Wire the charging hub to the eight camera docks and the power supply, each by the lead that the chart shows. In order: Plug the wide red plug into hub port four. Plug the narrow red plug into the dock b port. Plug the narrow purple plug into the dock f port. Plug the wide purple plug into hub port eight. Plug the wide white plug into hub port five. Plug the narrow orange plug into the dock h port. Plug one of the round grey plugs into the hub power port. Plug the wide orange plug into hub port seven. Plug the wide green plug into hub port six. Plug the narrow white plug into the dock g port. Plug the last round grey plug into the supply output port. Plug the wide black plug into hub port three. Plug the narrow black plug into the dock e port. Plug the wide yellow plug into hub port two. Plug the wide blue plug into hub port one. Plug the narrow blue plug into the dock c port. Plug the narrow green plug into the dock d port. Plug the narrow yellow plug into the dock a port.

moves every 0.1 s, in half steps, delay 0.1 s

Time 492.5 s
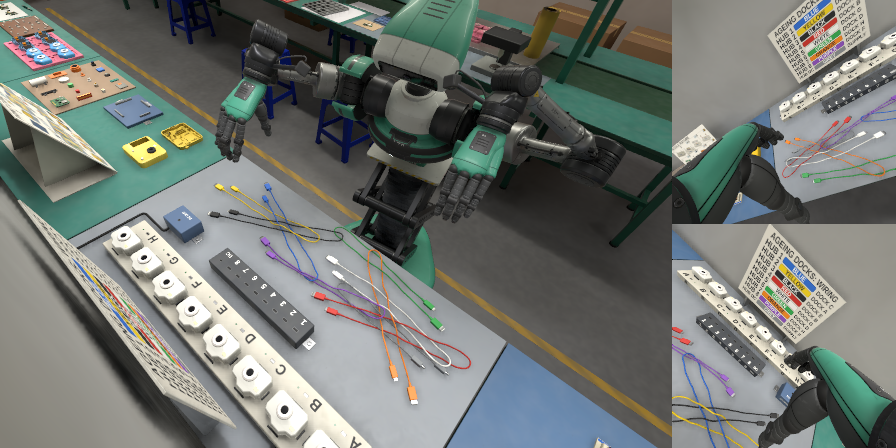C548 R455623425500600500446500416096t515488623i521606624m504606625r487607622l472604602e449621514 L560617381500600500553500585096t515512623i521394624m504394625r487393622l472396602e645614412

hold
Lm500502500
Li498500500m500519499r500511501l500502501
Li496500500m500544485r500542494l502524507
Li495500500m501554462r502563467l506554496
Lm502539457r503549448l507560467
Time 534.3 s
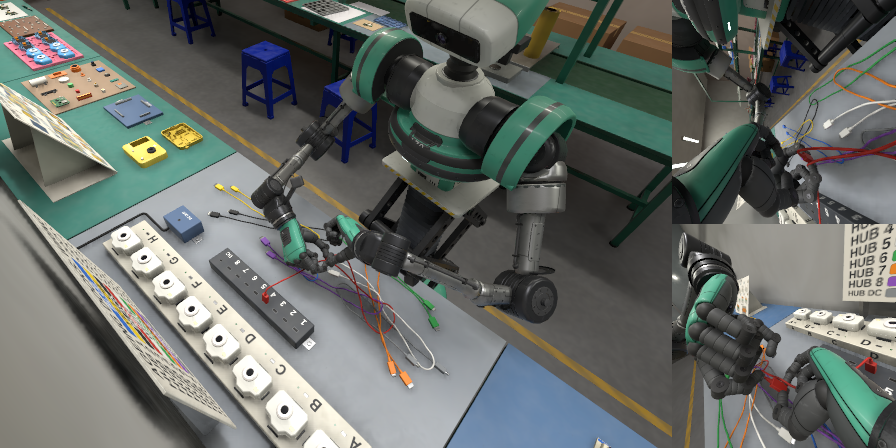C548 R503673378581558490488500401002t518535606i518558608m506545563r489542556l478542551e490663486 L501660379433573511486502401013t518473606i518433608m507456574r490460566l479461560e604655350

L502506502502496500500
L501516504503494503500
L503528507505490505500
L505534507505488505500
L503534507505490505500
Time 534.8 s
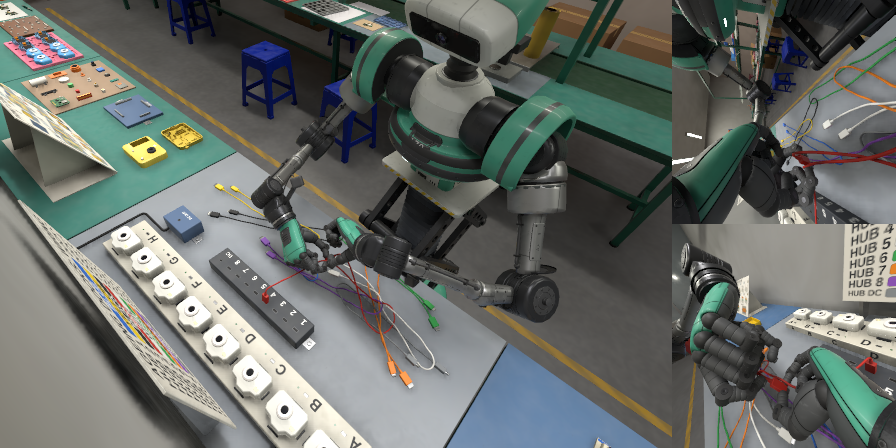C548 R503673378581558490488500401002t518535606i518558608m506545563r489542556l478542551e490663486 L501663380431572510490504401013t518473606i518433608m507456574r490460566l479461560e606657352

L501528504
L498522502
L498516502
hold
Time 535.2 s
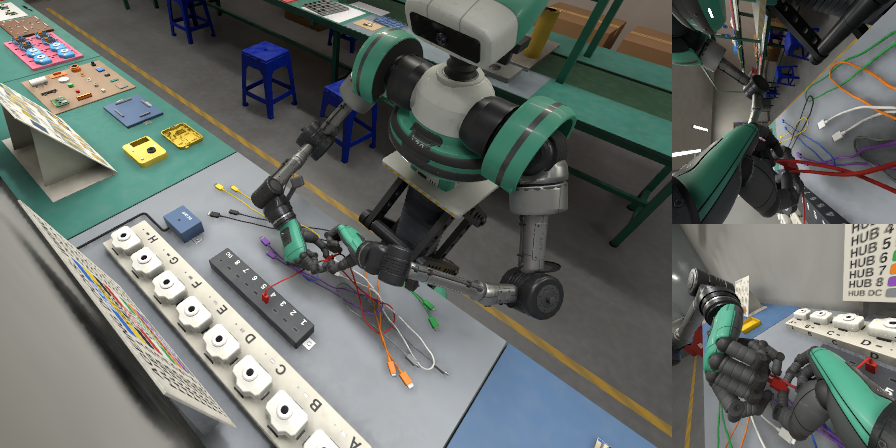C548 R503673378581558490488500401002t518535606i518558608m506545563r489542556l478542551e490663486 L501669380429570508494506400013t518473606i518433608m507456574r490460566l479461560e610659354

hold
hold
Lt500497500i500503500
Lt500495500i500505500
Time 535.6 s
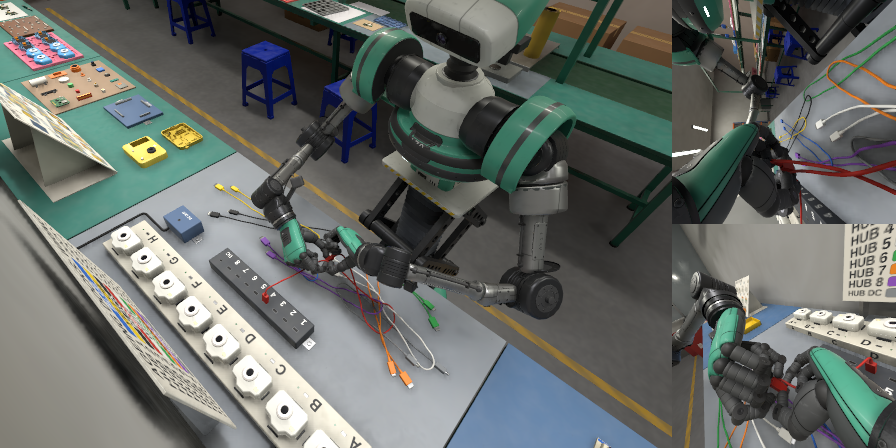C548 R503673378581558490488500401002t518535606i518558608m506545563r489542556l478542551e490663486 L501670381429570508494506400013t518473606i518433608m507456574r490460566l479461560e610659355

hold
Li501505500
Lt500498500i501505500
Lt500498500i501505500
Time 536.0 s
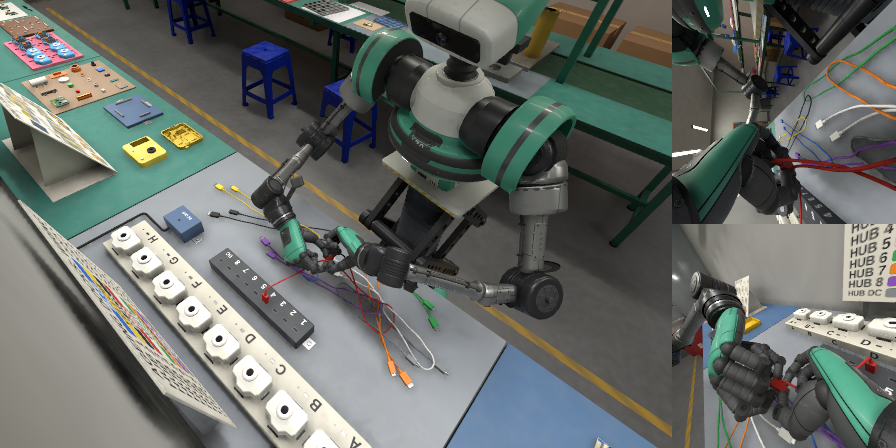C548 R503673378581558490488500401002t518535606i518558608m506545563r489542556l478542551e490663486 L501670380429570508494506400007t518469607i518438608m507456574r490460566l479461560e610659355

Lt500497500i500505500
Lt500496500i499500500
Lt500495499
Lt500495497i501505497r500500499
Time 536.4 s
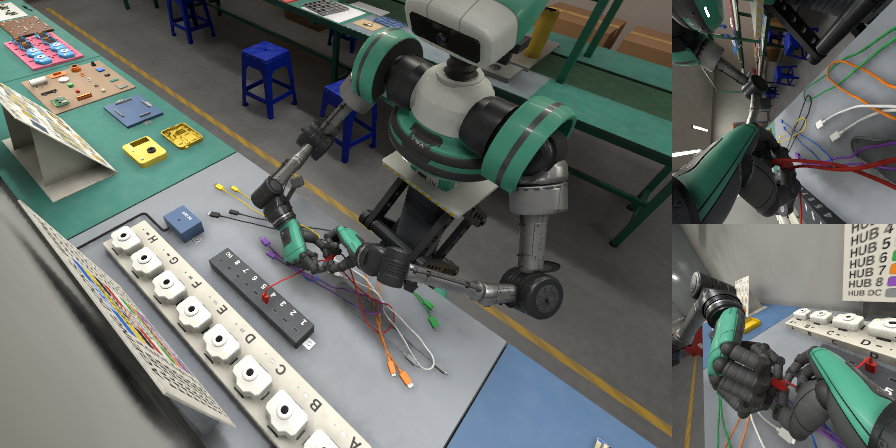C548 R503673378581558490488500401002t518535606i518558608m506545563r489542556l478542551e491663486 L501670380429570508494506400004t518468608i518442608m507456574r490460566l479461560e611659355

Lt501487493i503514493m500500497r500500497l500500498
L500500502t502480487i504520487
Lt503478486i505521486m500500497r500500497l501500497
Lt503478486m500500497r500500497
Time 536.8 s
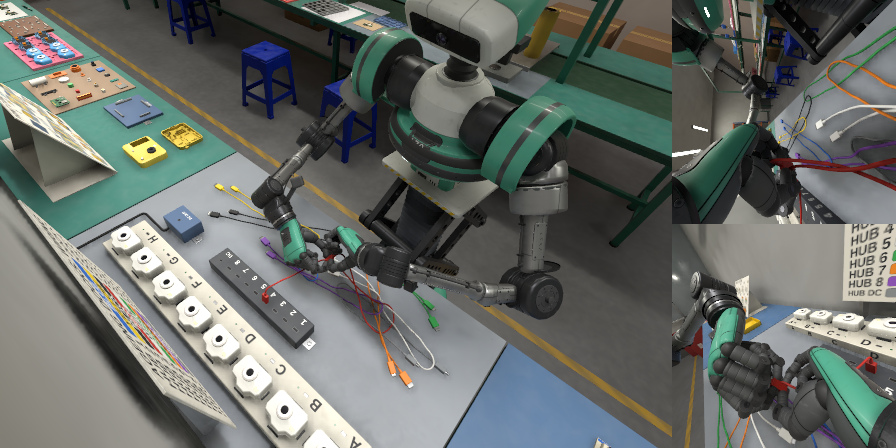C548 R503673378581558490488500401002t518535606i518558608m506545563r489542556l478542551e491663486 L501670381429570508494506400002t518467607i519443608m507456571r490460564l479461558e610659355

Lm500500497r500500497l501500498
Lt503477486i505521485m500500497r500500497l500500498
Lt503477485m500500497r500500497l500500498
hold
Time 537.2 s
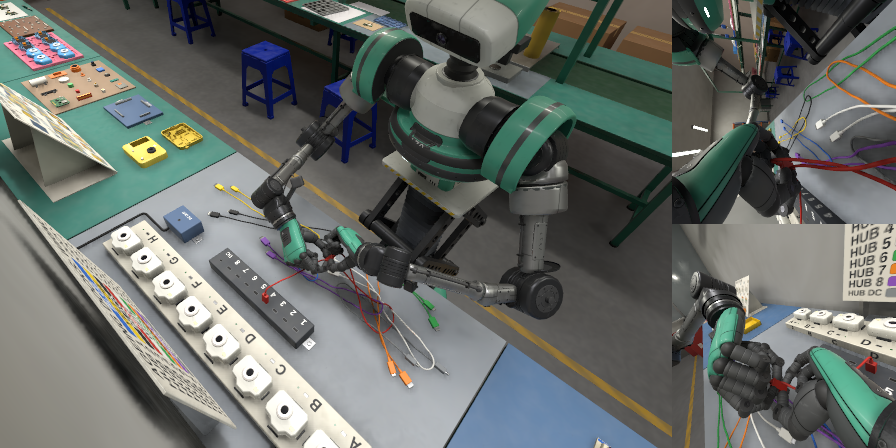C548 R503673378581558490488500401002t518535606i518558609m506545563r489542556l478542551e490663486 L501670380429570508494506400002t518466607i518443608m507456568r490460561l479461555e610659355

Rt502517490i504484489m500500501r500500501 Li505522484m500500497r500499497l500499498
Rt501508495i502493494m500499505r500500503l500500501
Rt500497499i500504498m500499508r501498508l501498505
Rt500493501i499508499m500500506r500499506l501498507 Lm500499498r499499499l500499499
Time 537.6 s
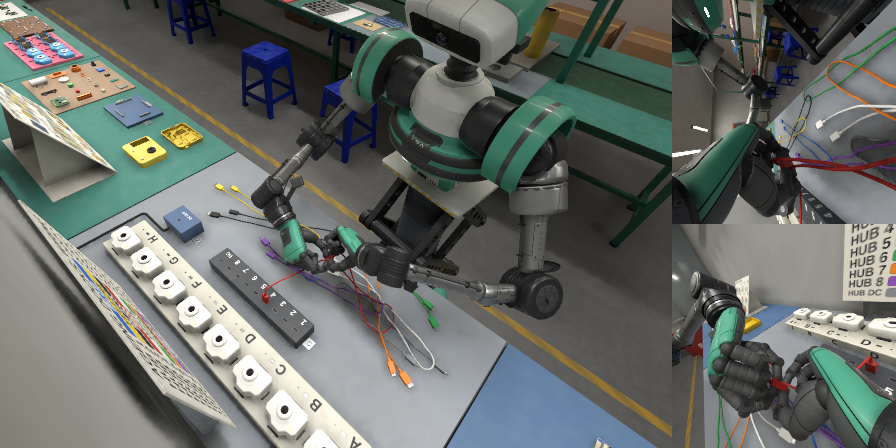C548 R503673378581558490488500401002t517535606i518558608m506545565r490542557l478542552e490663486 L501670380429570508494506400002t518466607i519443609m507456565r490459557l479460552e610659355

Rt500491503i499508501m500500506
Rt500495501m500500502r500500503l500499503
Ri500501500m500499503 Lr500498499l500499499
Rt500501499l500500501
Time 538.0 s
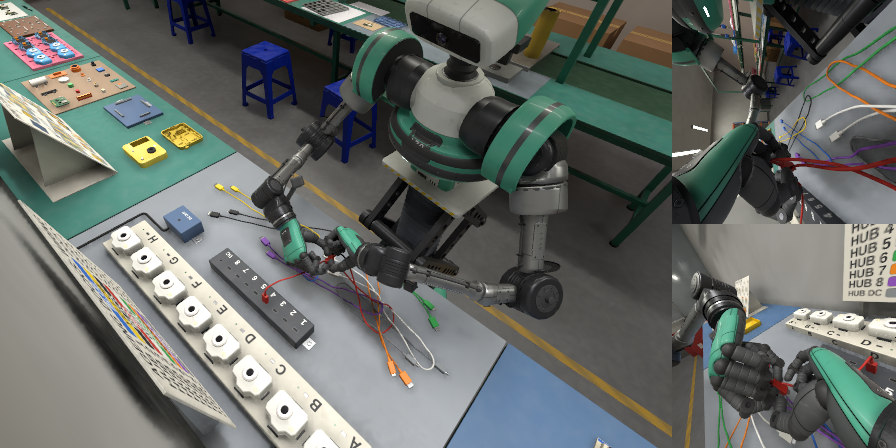C548 R503673378581558490488500401013t517527607i518567608m506543574r490541565l479539559e491663486 L501670381429570508494506400002t519466607i519444609m507455563r490457556l478458551e610659355

Ri500499500r500499501
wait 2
R498500502
R493498503
R485496503
R473492502
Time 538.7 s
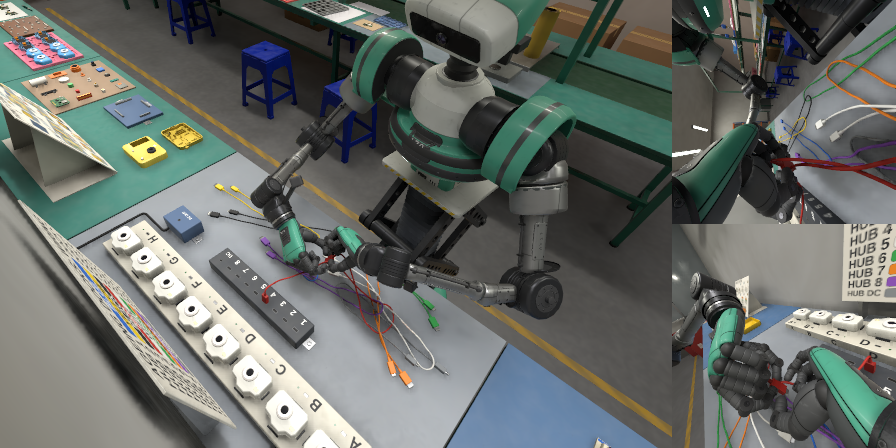C548 R502673379581558490488500401012t517528607i518566608m506543574r490540566l478539560e490663486 L501670381429570508494506400002t519467608i519444609m507455563r490457556l478458551e610659355

R458490505
R452490506
R454490506
R467494503
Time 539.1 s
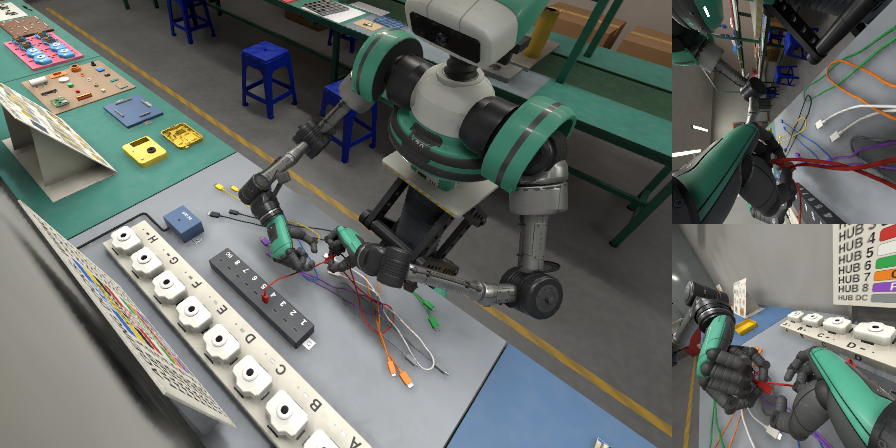C548 R494671380581558490488500401012t517528607i518566608m506543574r490540566l478539560e488661485 L501670381429570508494506400002t519467608i519444609m507455563r490457556l478458551e610659355

R483496503
hold
hold
hold
R490496508503502505500i500499500 L497500485501496496500
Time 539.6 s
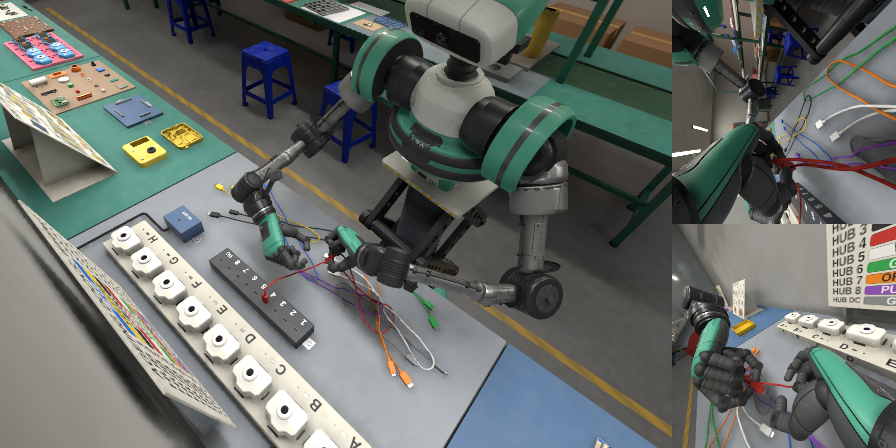C548 R491670380581558490488500401012t517528607i518566608m506543574r490540566l478539560e487660485 L501670381429570508494506400002t519467608i519444609m507455563r490457556l478458551e610659355

R475494519507506514500 L495500466504490491500
R453488537511514527500 L491502435505480485500
R441486549515520536500 L487504409507472477500
R436488552518522543500 L483504388508466473500
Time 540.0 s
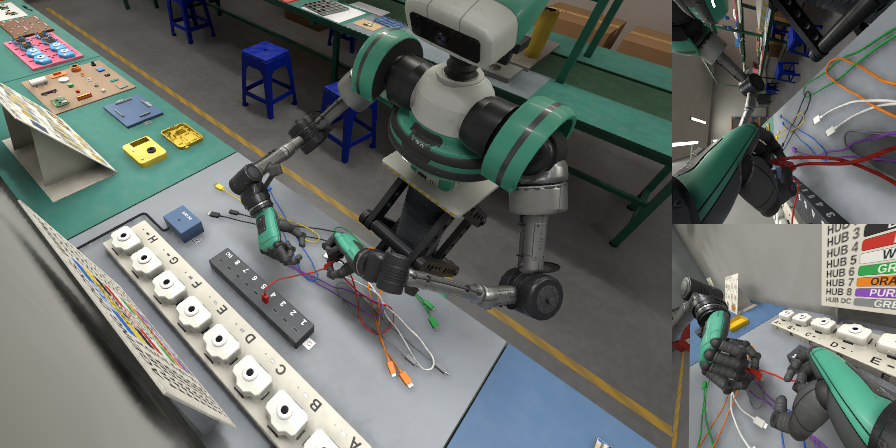C548 R486670384575565489483503401011t517528607i518565608m506543574r490540566l478539560e484658489 L500670374433574506501509400002t519467608i519444609m507455563r490457556l478458551e609658353

R443494545519524547500 L481504379511464470500
R454502533519524547500 L482504373511462470500
R466508525519524547500 L482504373509462467500
R468512524521524547500 L483502380509464469500
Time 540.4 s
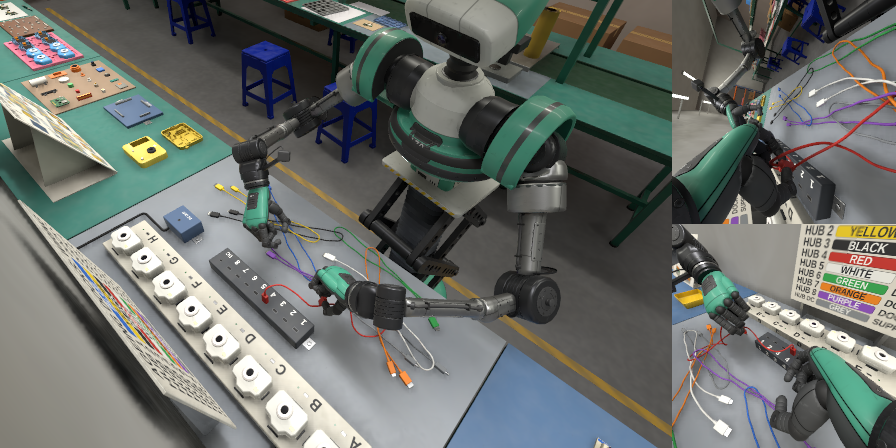C548 R473669393549586488465506406011t517528607i518565608m506543574r490540566l478539560e479651499 L497672350449586497527513405002t519466608i519444609m507455563r490457556l478458551e603653348

R468510524520524549500 L481500386508466471500
R469508522519524547500 L481498388508466471500
R473508521518522543500 L481502390508466471500i505522484
R480508516514516532500 L486516403506468473500t502476484
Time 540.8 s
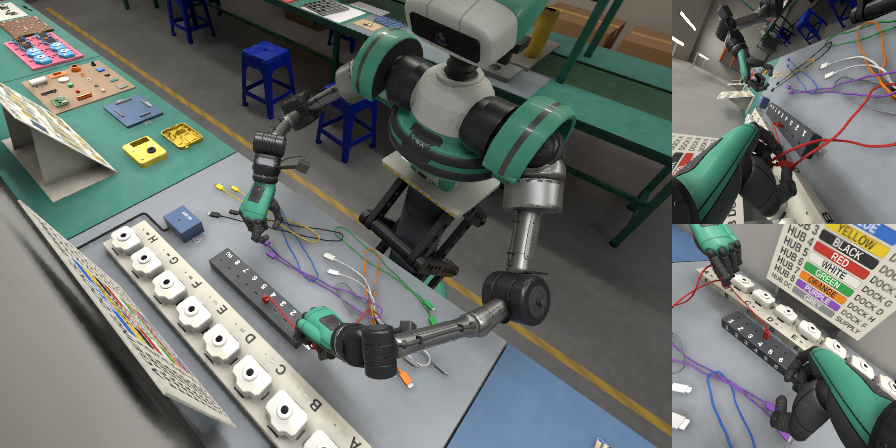C548 R466672398517598494448504414011t517528607i518565608m506543574r490540566l478539560e477648503 L494673326470595493551510415002t519466608i518443609m507455563r490457556l478458551e591645342

R488504510510510522500 L488530424505474478500
R493502505 L492540451503482484500
L494540472502490492500
L496534489499494496500
